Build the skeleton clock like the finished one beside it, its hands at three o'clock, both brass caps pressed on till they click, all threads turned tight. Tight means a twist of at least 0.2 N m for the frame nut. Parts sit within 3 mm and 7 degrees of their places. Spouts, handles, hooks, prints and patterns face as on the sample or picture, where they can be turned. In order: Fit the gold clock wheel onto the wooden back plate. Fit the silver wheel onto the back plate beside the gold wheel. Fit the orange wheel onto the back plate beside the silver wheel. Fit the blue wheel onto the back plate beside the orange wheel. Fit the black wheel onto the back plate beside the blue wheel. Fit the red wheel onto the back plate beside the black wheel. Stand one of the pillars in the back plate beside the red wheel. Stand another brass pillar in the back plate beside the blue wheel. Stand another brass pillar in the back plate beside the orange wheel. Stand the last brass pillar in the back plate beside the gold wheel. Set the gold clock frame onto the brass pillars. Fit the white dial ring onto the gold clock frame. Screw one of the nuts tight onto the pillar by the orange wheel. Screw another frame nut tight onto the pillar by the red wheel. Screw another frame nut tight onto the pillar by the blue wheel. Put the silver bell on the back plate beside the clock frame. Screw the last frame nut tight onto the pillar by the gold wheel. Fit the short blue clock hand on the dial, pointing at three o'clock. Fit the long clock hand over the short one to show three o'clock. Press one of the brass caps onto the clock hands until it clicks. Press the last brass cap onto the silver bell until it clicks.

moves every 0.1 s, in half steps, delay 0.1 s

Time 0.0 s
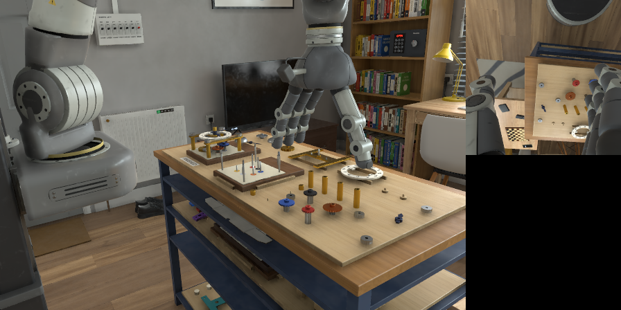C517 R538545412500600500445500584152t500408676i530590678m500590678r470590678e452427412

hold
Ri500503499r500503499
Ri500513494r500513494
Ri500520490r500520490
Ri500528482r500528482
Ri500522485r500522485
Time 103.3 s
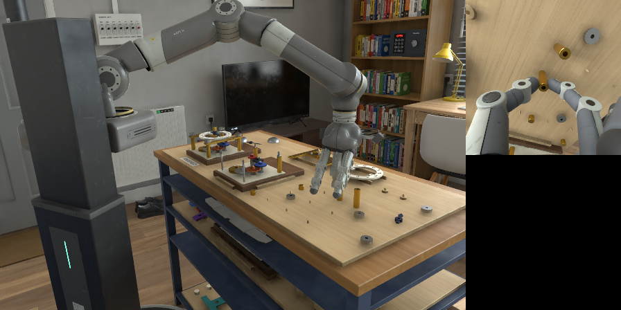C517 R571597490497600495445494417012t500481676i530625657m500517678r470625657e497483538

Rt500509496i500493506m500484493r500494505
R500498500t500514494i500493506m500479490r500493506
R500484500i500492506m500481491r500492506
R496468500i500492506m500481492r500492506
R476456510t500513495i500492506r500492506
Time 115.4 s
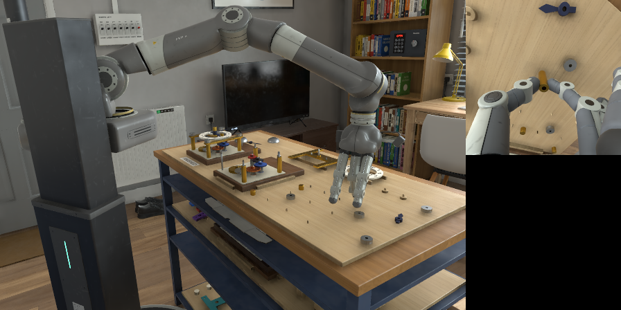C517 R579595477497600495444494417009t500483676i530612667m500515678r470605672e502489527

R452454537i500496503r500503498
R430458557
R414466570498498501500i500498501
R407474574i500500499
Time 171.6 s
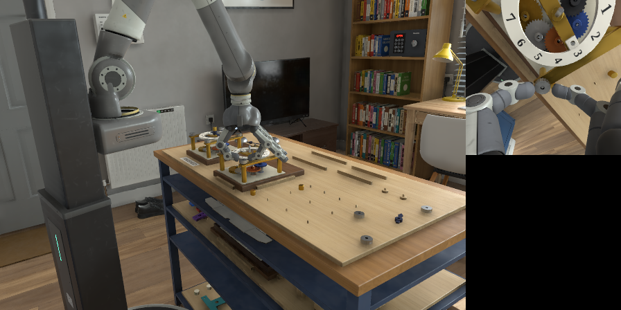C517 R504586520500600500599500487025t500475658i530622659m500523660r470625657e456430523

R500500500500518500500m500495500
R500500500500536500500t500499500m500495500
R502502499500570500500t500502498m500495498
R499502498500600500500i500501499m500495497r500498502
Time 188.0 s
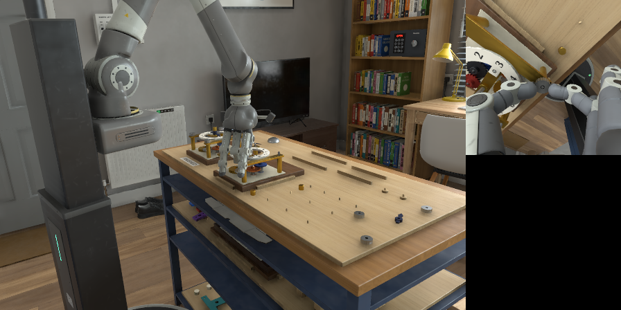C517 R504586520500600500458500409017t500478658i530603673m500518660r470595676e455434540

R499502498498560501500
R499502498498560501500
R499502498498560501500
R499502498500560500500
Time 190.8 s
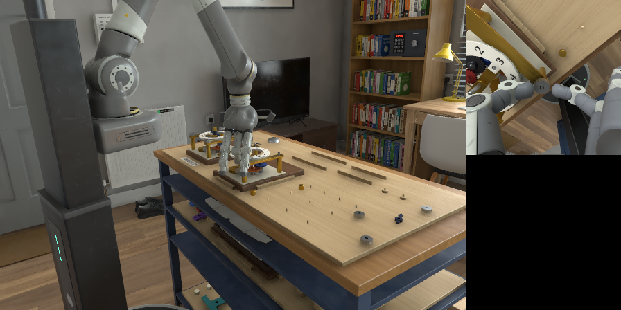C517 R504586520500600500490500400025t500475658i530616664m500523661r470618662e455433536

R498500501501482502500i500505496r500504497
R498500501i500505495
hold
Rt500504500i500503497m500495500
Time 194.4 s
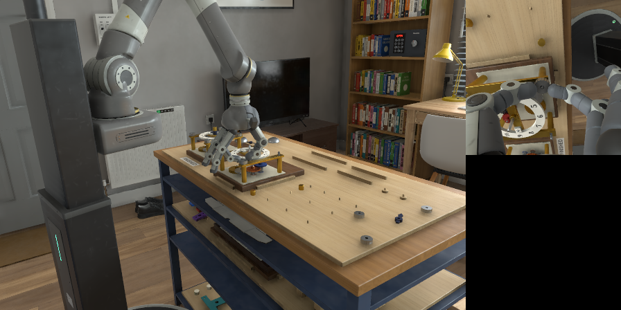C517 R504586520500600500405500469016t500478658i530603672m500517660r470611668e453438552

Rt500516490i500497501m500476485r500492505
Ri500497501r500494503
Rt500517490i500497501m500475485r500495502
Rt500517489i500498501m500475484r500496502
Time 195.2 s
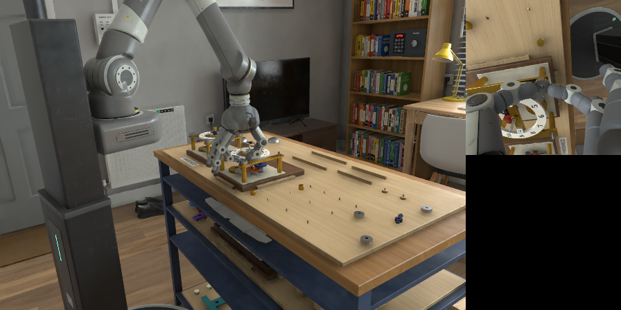C517 R504586520500600500404500473016t500478659i530596675m500517660r470597675e453438552

R501500497500530500500i500498501r500498501
R501500497500516500500
hold
hold
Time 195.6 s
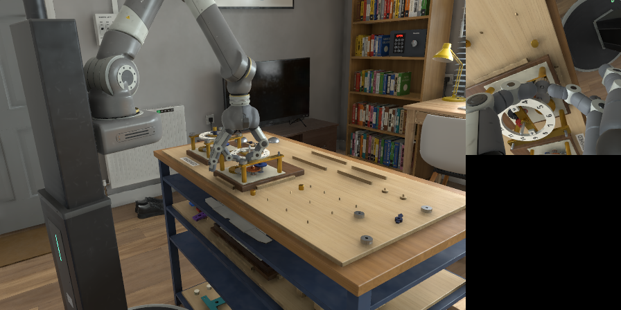C517 R504586520500600500400500492016t500478659i530595676m500517661r470595676e452440555

Rt500510494m500485492
Rt500501500i500501500m500498500
Rt500499500m500501500r500501500
Rt500497500m500503500
Rt500496500i500499500m500505500
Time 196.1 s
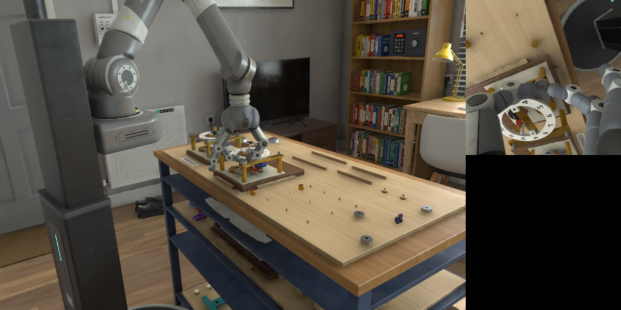C517 R504586520500600500400500492016t500477659i530596676m500517661r470595676e452440555

R500500500t500493500i500506497m500508500r500506497
Rt500490500i500517491m500511500r500515491
Rt500493500i500517491r500520487
Rt500496499i500516489r500520486
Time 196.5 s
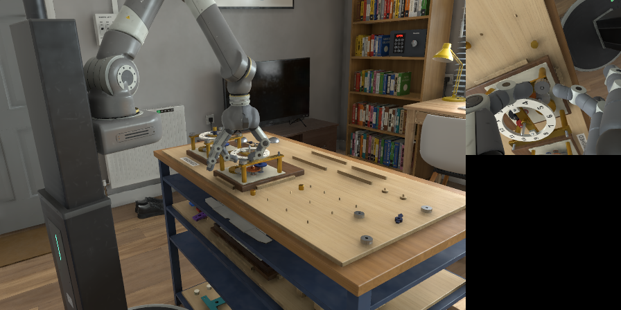C517 R504586520500600500400500492033t500470659i530606671m500526661r470604672e452440555

Ri500510492r500515489
Ri500510492m500501499r500510493
Ri500509493r500505496
Ri500506495r500502498
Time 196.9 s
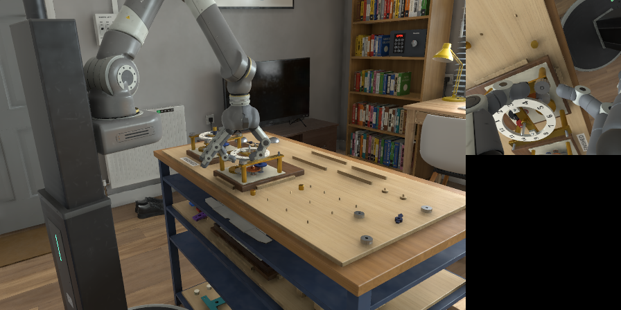C517 R504586520500600500400500492039t500468658i530620661m500530660r470624658e452440555

Rr500501499
R500494500r500504496
R502480499i500503497
R516472488500488500500
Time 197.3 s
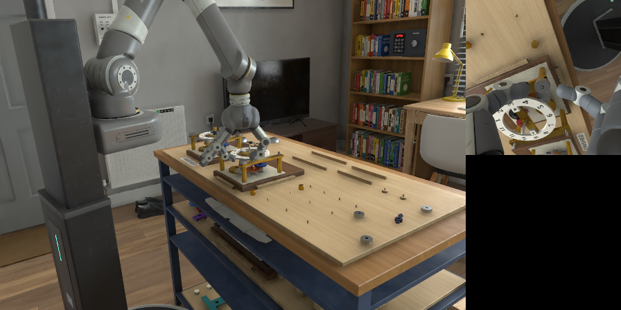C517 R504585520500600500400500492039t500467658i530621660m500530660r470622660e452440555

R541478468500468500500r500504496
R565490448500452500500r500503497
R577504441500442500500
R579510437500438500500
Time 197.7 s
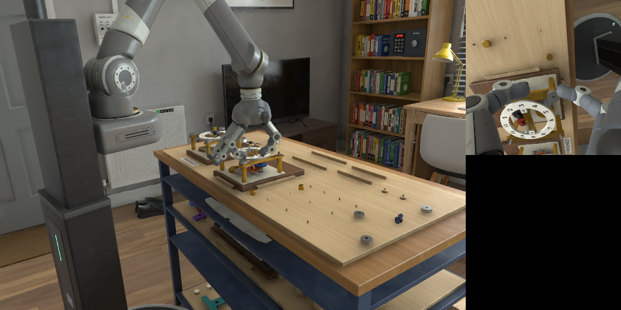C517 R516582510500600500408500460040t500468658i530622659m500530660r470621660e460440547

R582514435500436500500
R589518431499432498500r500503497
R593520426499428498500
R595520425499428498500
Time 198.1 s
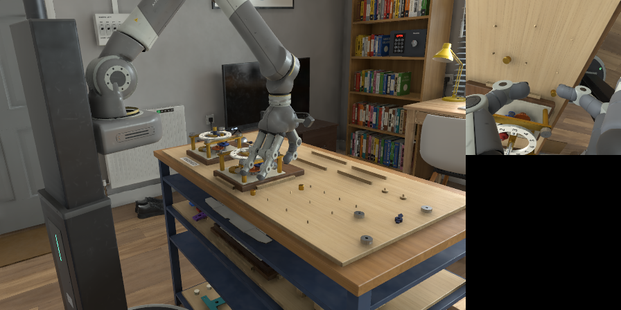C517 R533585497500600500435500424040t500467658i530622659m500530660r470621661e473445539

R593520426502428499500r500503497
R593520426501426497500
R593518426501426497500
R592518429499430498500r500503497
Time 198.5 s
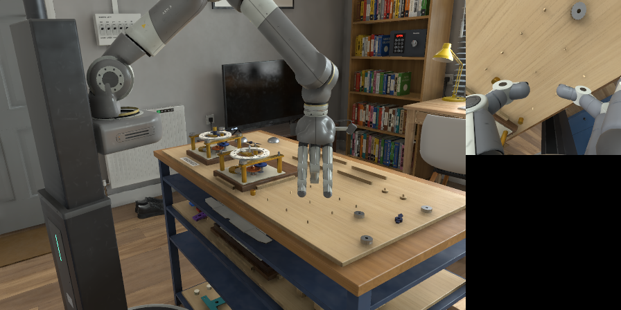C517 R553589480499600500486500401040t500467658i530622659m500530660r470619662e488455523

R585520436499436498500
R575522442501442497500r500503497
R559522454501454497500r500507494
R545522466501466497500r500507494
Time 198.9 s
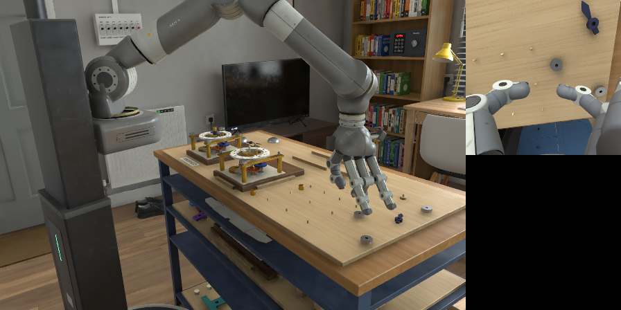C517 R572595465499600500536501407040t500468658i530622659m500530660r470618663e500471505

R529522482499480498500
R512520493499490498500
R503512501
hold
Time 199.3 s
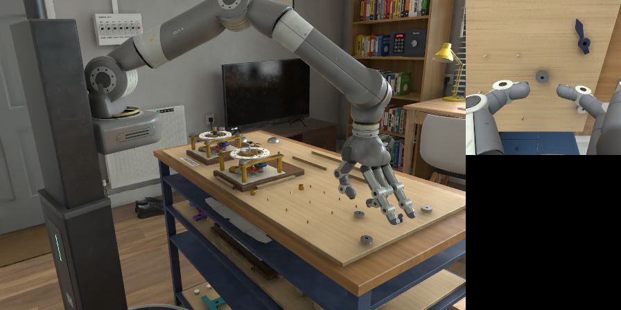C517 R576599463500600500546500411040t500468658i530622659m500530660r470624657e503477501

hold
R500510500t500504500i500503498m500497500
R500522500t500505500m500495500
R498532501t500505500
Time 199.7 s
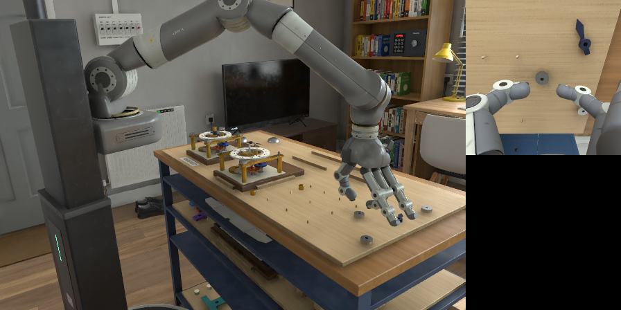C517 R576601463500600500546500411035t500470658i530623658m500528660r470625657e503478501

R498534501499502498500t500504500m500495500
R500524500m500495500
R500514500500500500500t500502500m500495500
R500506500t500503500m500495500
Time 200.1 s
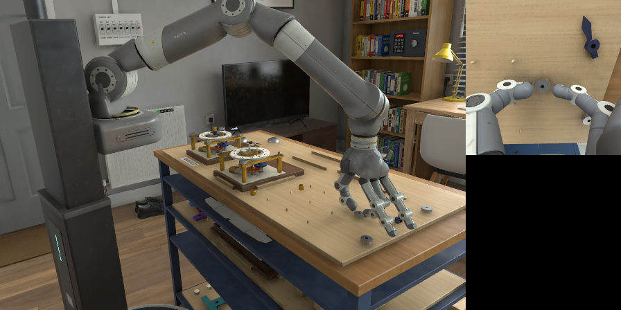C517 R576607463500600500545500411026t500473658i530624657m500522660r470625657e504481501

Rt500503500m500495500
Rt500504500m500495500
Rt500504500m500495500
Rt500504499m500495500
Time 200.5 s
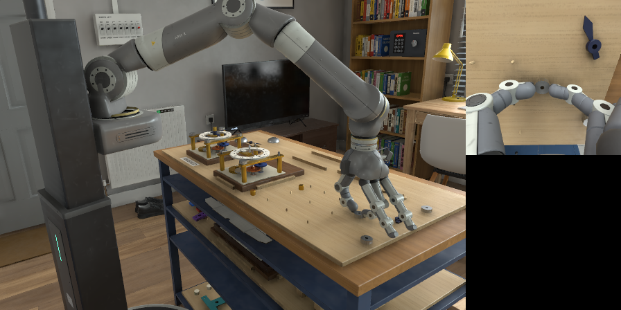C517 R576607463500600500545500411018t500476658i530625657m500518660r470625657e504481501

Rt500501499m500497499
Rt500504497i500495505m500492496r500497503
Rt500507495i500493506m500487492r500493506
R500498500t500509495i500493506m500486492r500491508
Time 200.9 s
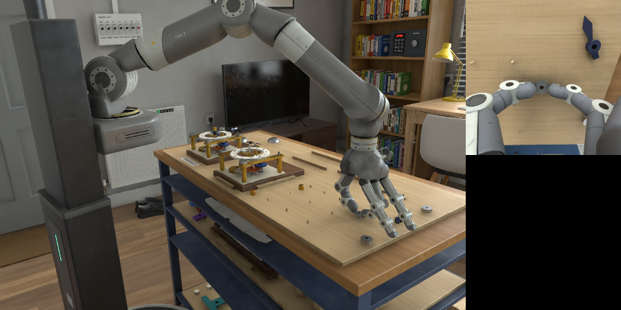C517 R576607463500600500545500411018t500476658i530622659m500517660r470622659e504481501

R498482501500498500500t500510495i500490508m500485492r500492507
R497464507500494500500i500493505r500492506
R485448526500472500500i500495503r500492505
R474440546500448500500r500494504
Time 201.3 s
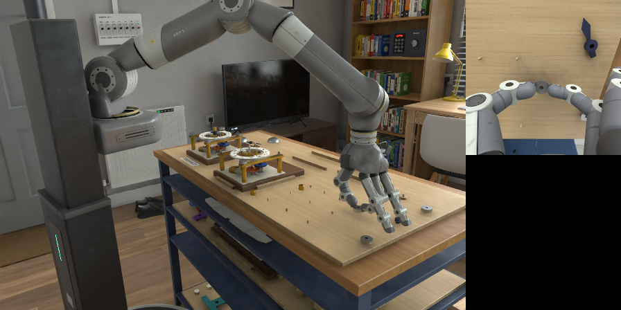C517 R575602464500600500550500413017t500476659i530609669m500517660r470613667e503478502

R465448561500432500500i500501500r500493504
R459464570500422500500r500492505
R458476573498418501500
R460482572499418503500i500500499r500494503
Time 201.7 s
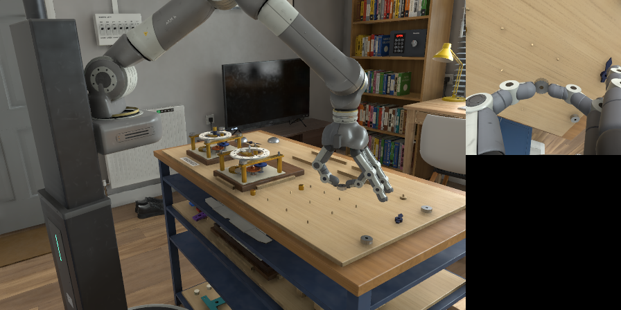C517 R566591480501600499591498458017t500476659i530607671m500517660r470603673e493460506

R460484572499418503500i500497502
R459484570501420502500i500495503
R459484570501420502500i500494503r500497501
R459484570499420503500i500497501r500496502
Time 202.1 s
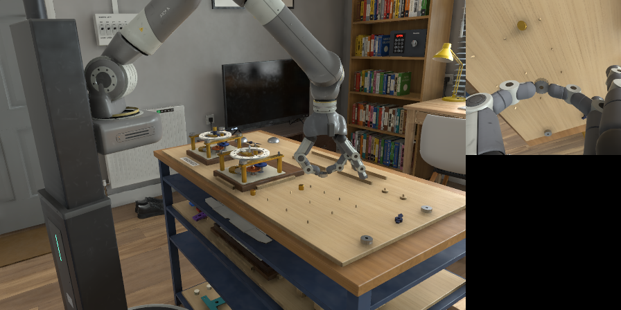C517 R559588494501600500599499512017t500476659i530604672m500517660r470599674e487453507

R460486572498418501500i500498501
R458486573501418502500i500496502r500497501
R459484570501420502500
R459484570501420502500
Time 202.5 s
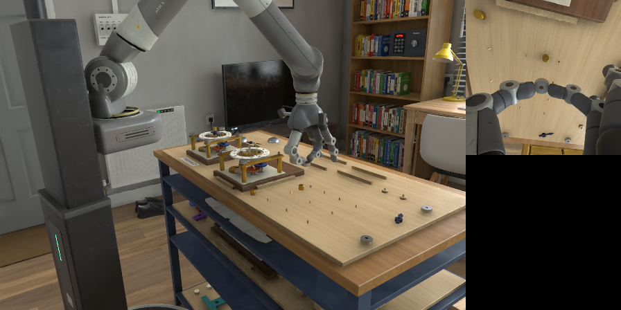C517 R549585509501600500573500569017t500476659i530600674m500517660r470595676e480446508

R460484572500420500500
R460486572500420500500
R460486572501418502500
R459484570499418503500
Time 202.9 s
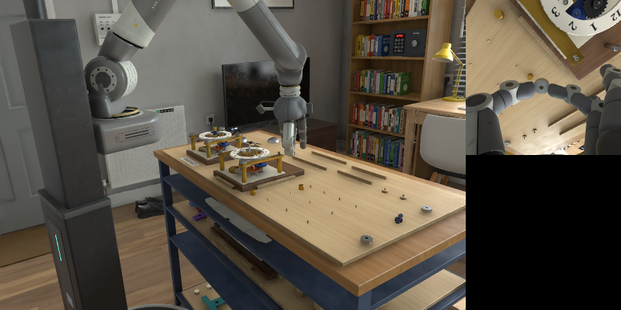C517 R540582525501600500519500598017t500476659i530597676m500517660r470594676e474441510

R459484570498420501500
R460484572500420500500
R458486573501420502500
R459486570501420502500
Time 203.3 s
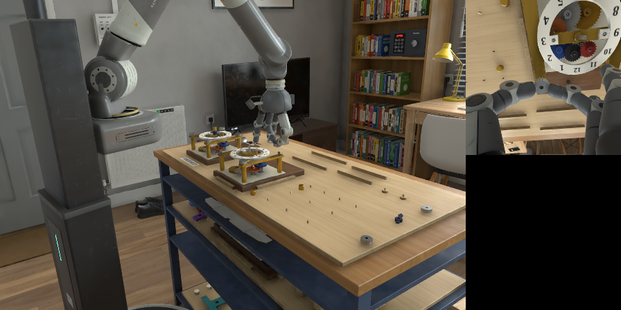C517 R530578543500600500450500587017t500476659i530597676m500517660r470594676e469437512

R460486572500418500500
R460486572500420500500
R460494569499422503500
R463502563501426502500e511508503
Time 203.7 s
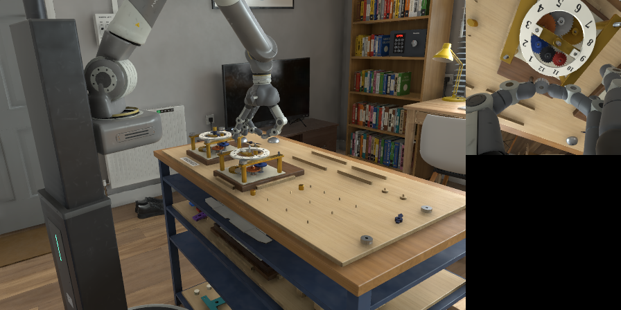C517 R521575559500600499409501541017t500476659i530597676m500517660r470595676e468436514

R470512554501438502500
R476520541500454500500
R485524526500474500500
R493524511503490501500
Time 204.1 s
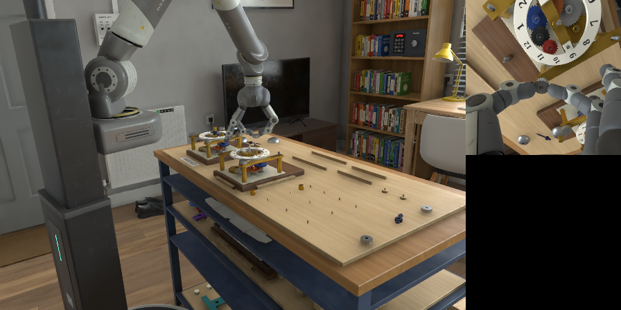C517 R516579568500600499400500507017t500476659i530597676m500517660r470595676e471438516

hold
R501504497500500500500
R500500500
hold
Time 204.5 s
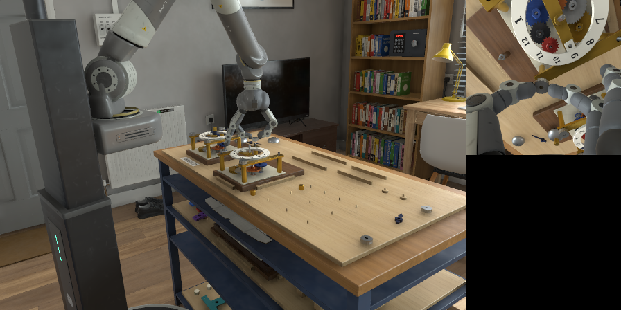C517 R516581568500600500400500505017t500476659i530597676m500517660r470595676e473440516

hold
R501504497502500499500
R500508500
R500510500503500501500
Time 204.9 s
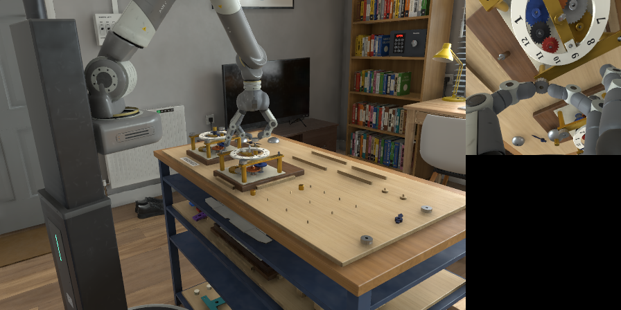C517 R516582568500600500400500505017t500476659i530597676m500517660r470595676e473440516

R500510500
R499510498
R500510500
R500510500
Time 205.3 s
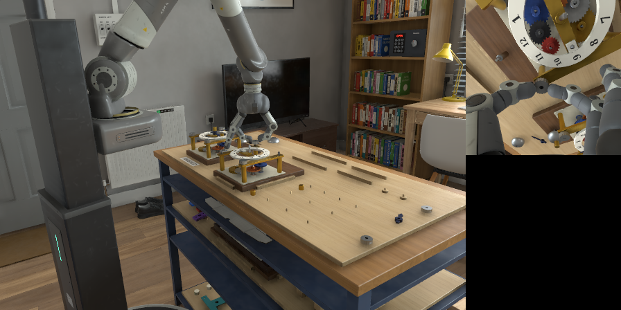C517 R516584568500600501400500505017t500476659i530597676m500517660r470595676e474441516

R500508500
hold
R500500500
hold
hold
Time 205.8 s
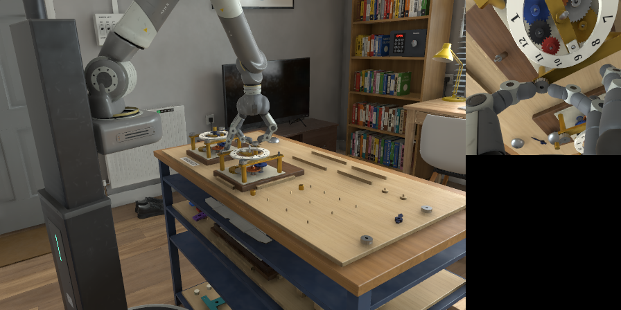C517 R516585568500600501400500505017t500477658i530597676m500517660r470595676e475441516

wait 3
R501500502497516499500t500512494i500499500m500481490r500501500
R504502502497536499500t500517491m500474484r500502499
R504502502498564501500t500518490i500499500m500473482r500501500
R504502502500590500500i500499500m500472482
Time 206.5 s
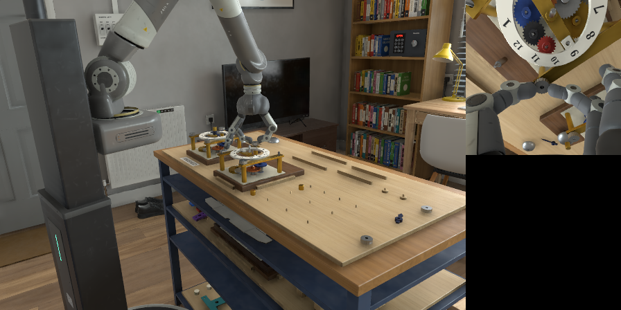C517 R516585568500600500405500532016t500478658i530596676m500517661r470596676e474441520

R502502503500604500500r500499500
R502502503500606500500
R504502502500604500500
R504502502500604500500
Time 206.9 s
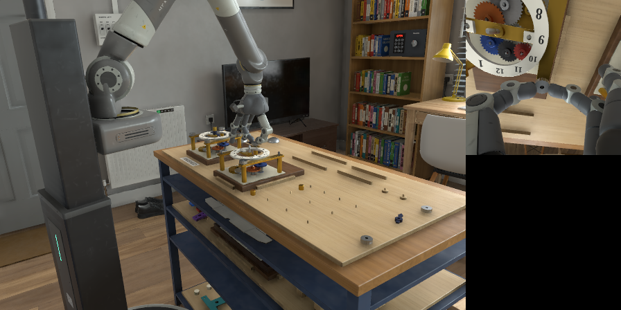C517 R516585569500600500447500585016t500478658i530595676m500517661r470595676e471440525

R504502502500606500500
R503502501502606499500
R504502500502604499500
R504502500500604500500
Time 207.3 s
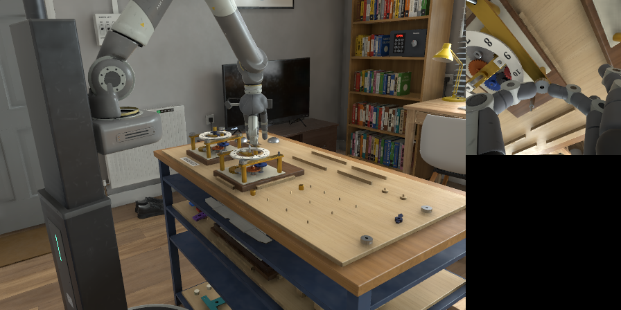C517 R516585569500600500524500597016t500478658i530595676m500517661r470595676e467439531

R503502501500606500500
R502502499500606500500
R502502499500604500500
R502502499500604500500
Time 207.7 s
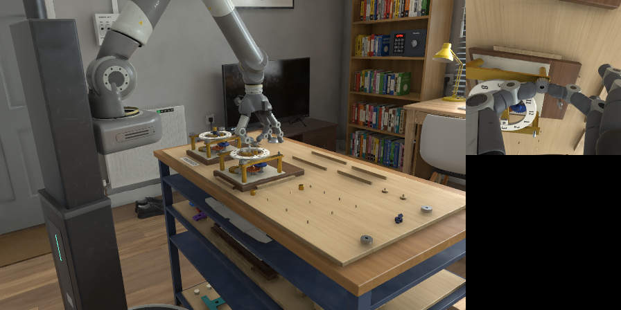C517 R517585569500600500587500550016t500478658i530595676m500517661r470595676e464438538

R502502499501604497500
R502502499499604498500
R500502500500602500500
R500502500500594500500
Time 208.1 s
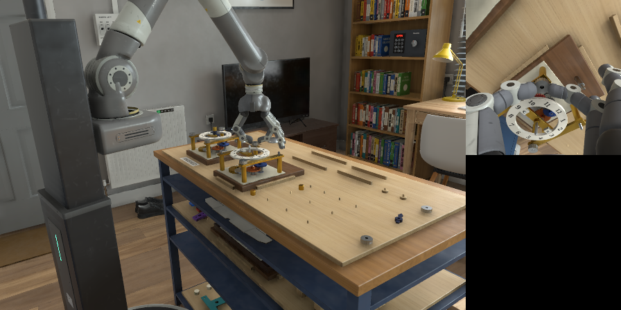C517 R517585568500600500593500464016t500478658i530595676m500517661r470595676e459439546

R500502500500558500500
R500502500499520498500
hold
hold
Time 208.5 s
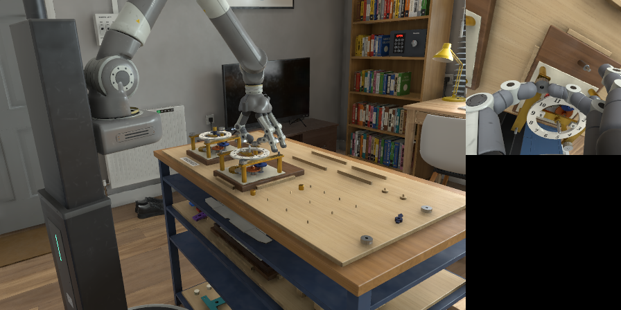C517 R517585568500600500580500440016t500478658i530595676m500517661r470595676e458439548

R501502502500486500500t500513493m500478486
R501502502500468500500t500505498m500492496
R501502502500434500500t500499500m500501500
R501502502500400500500t500498500m500502500
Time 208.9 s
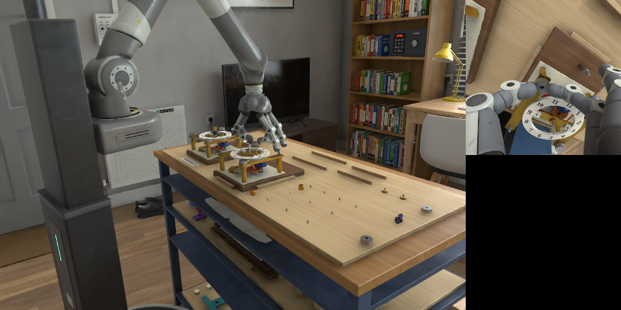C517 R517585568500600500589500455016t500477659i530595676m500517661r470595676e458439548

R501502502500384500500t500496500m500504500
R501502502500382500500t500495500m500505500
R499500503500382500500i500502499m500505500r500502499
R498500501500384500500t500499500i500511494r500511495
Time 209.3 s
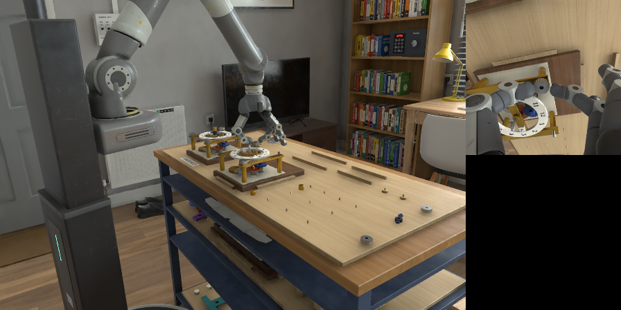C517 R517585569500600500592500539024t500474659i530595676m500521661r470595676e462439541

R498500501500386500500t500501500i500517491r500516491
R498500501500386500500t500502499i500517490m500500499r500517490
R498500501499384503500i500515490r500516489
R499500498498384501500i500513490r500512492
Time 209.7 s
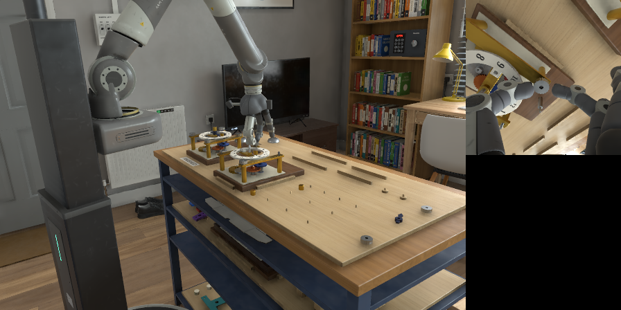C517 R517585569501600500528500596026t500474658i530612667m500523660r470611667e466438534

R499500498500386500500t500501500i500510492r500509493
R497500499500386500500i500507495r500507495
R500500500500386500500
R500500500500386500500i500502499
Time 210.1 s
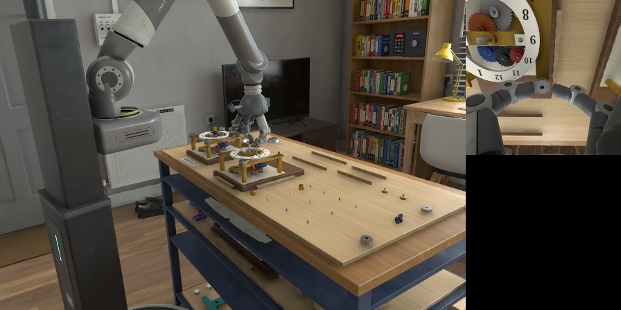C517 R516585569501600500443500582025t500475658i530624658m500523660r470623658e470439526

R499500498500388500500
R499500498500396500500
R499500498500434500500
R499500498498476501500
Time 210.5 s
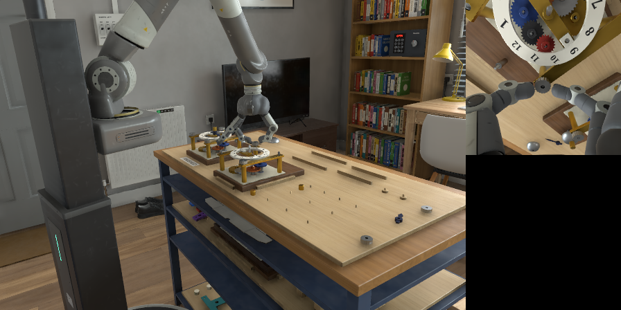C517 R516585569501600500401501517025t500475658i530623658m500523660r470624657e474441519

Ri500502498
hold
Rt500503500m500497500
R500500500502502499500t500505500i500502498m500495500
R501500502503506501500
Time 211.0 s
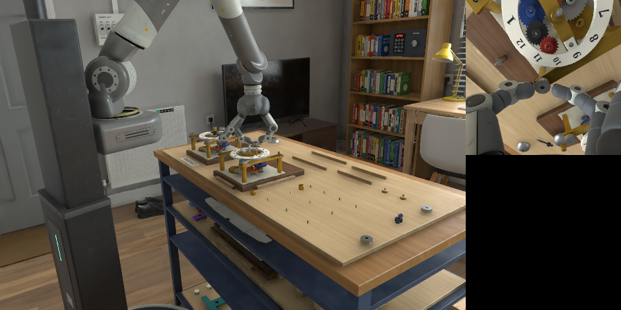C517 R516585568500600499401500512024t500475658i530623659m500522660r470624657e475442519

R500500500501518502500t500504500m500495500
R500502500500534500500t500499500m500499500
R498502501500564500500t500504497i500501499m500491495r500498501
R499500503500596500500t500508494i500498502m500484491r500495504
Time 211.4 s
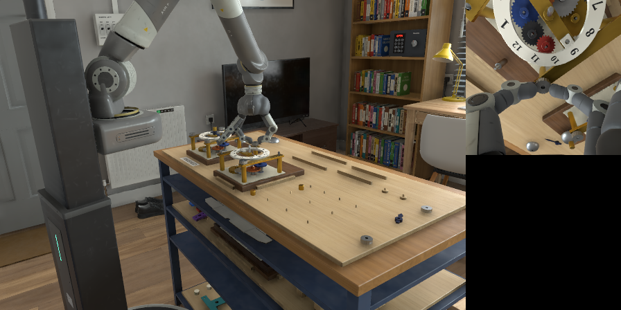C517 R516585569500600500403500526017t500478658i530622659m500519660r470624657e474441519

R501500502500612500500t500508495i500496503m500488493r500493506
R501500502500614500500t500509495i500495504m500486493r500492506
R501500502500614500500t500510495i500496503r500492506
R503500501500614500500i500499501m500485492r500492505
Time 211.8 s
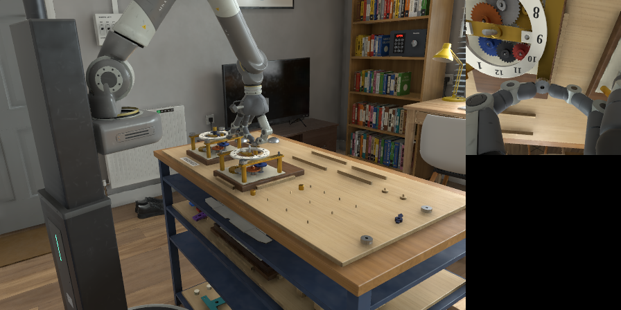C517 R516585569500600500451500587017t500478658i530616664m500517660r470618663e471440526

R503500501500614500500t500511495m500484492r500492505
R503500501500614500500t500512494i500501499m500483491r500493505
R503500501500614500500
R503500501500614500500i500499501m500482490r500496503
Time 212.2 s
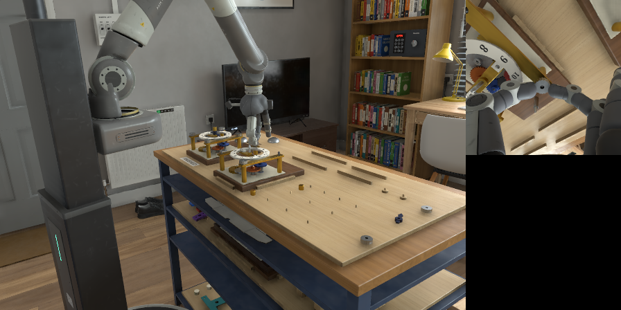C517 R517585569500600500536500593016t500478658i530614666m500517660r470608669e467439533

R502500499500612500500t500513493i500497502m500481490r500496502
R500500500500612500500
R500502500500614500500t500514492m500480488r500497501
R500502500500614500500t500515492i500497502r500498501
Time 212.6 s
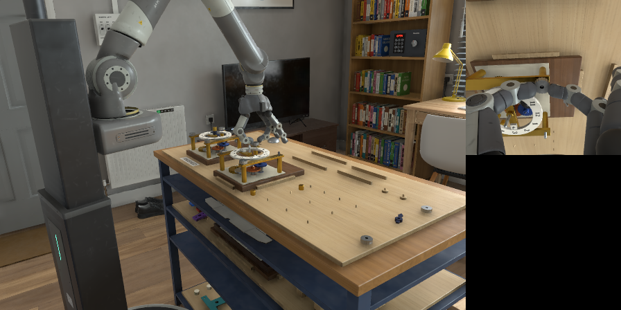C517 R517585568500600500595500532016t500478658i530611668m500517660r470604672e463439540

R500502500500614500500t500515491i500496502m500479487r500498501
R500502500500608500500m500478487r500498501
R501502502499568498500t500516491i500496502m500478486r500497501
R501502502497524499500i500494503m500477486r500497502
